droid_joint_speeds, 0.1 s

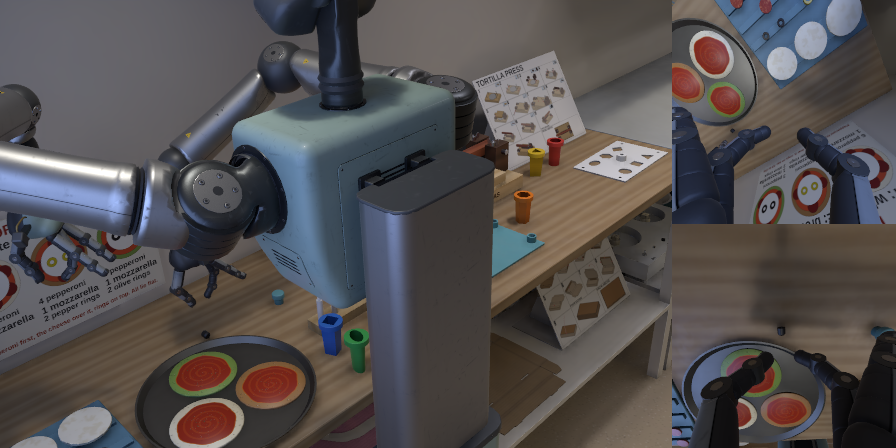R joints 101 -8 -125 82 -56 15 -91, 498 70 111, 0 -2 -100, 4 -100 2, 23, tips 0 -21 145, 23 101 131, 0 19 147, -23 101 131. L joints 132 58 -127 113 -81 19 9, 477 353 309, 1 0 -100, 64 77 0, 30, tips 0 24 145, 23 -101 131, 0 -23 146, -23 -102 129. Torso joints 868. Base. Camera -708 656 949, 69 -56 -47, -66 -75 -8

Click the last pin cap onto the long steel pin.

[-0.26, -0.08, -0.08, -0.19, 0.05, -0.14, -0.07, 0.82, 0.000, 0.000, 0.000, 0.000, 0.000, 0.000, 0.000, 0.000, 0.000, 0.000, 0.000, 0.000, -0.02, 0.02, -0.01, 0.01, 0.02, -0.03, 0.00, 0.76, 0.000, 0.000, 0.000, 0.000, 0.000, 0.000, 0.000, 0.000, 0.000, 0.000, 0.000, 0.000, 0.012, 0.000, 0.000, 0.00]
